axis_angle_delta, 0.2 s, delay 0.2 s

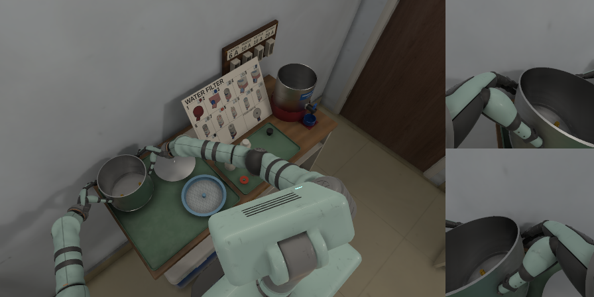R 640 7 929, -2 81 -58, 100 2 0, 81, tips 8 -9 103, 17 88 105, 3 81 105. L 635 171 928, 2 -82 -58, -100 -3 0, 81, tips 9 13 102, 16 -90 104, 3 -84 105. Base. Camera 18 125 1870, 42 -36 -83, -65 -76 0

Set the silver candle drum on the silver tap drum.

right position: 0.0 0.2 8.5; rotation: 0.84 -0.49 0.21 0.3; gripper: 6.4; thumb: 0.5 1.1 0.3; index: 0.1 -0.5 0.2; middle: 0.0 -0.1 0.0
left position: 0.0 -0.4 8.5; rotation: -0.36 -0.32 -0.88 0.4; gripper: 7.2; thumb: 0.5 -0.9 0.3; index: 0.1 1.0 0.3; middle: 0.0 0.2 0.0
base: 0.0 0.0 0.0
